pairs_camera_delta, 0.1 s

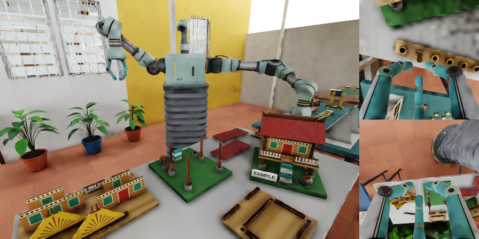R -318 -223 929, 2 94 33, 100 -2 1, 29, tips 0 -23 147, 20 11 147, -20 11 147. L 683 64 1022, 1 94 34, -99 -3 13, 32, tips 0 24 147, 21 -12 147, -21 -12 147. Base. Camera 530, -2 -94 -33

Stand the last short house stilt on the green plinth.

R: position x=+0 y=+0 z=+0 rotation rx=+0.0 ry=+0.0 rz=-0.1 grip=+1 thumb thumb_x=+0 thumb_y=+0 thumb_z=+0 index index_x=+0 index_y=+0 index_z=+0 middle middle_x=+0 middle_y=+0 middle_z=+0 | L: position x=+0 y=+14 z=+5 rotation rx=-0.3 ry=+0.1 rz=+0.0 grip=+1 thumb thumb_x=+0 thumb_y=+0 thumb_z=+0 index index_x=+0 index_y=+0 index_z=+0 middle middle_x=+0 middle_y=+0 middle_z=+0 | base forward=+0 left=+0 turn_left=+0.0
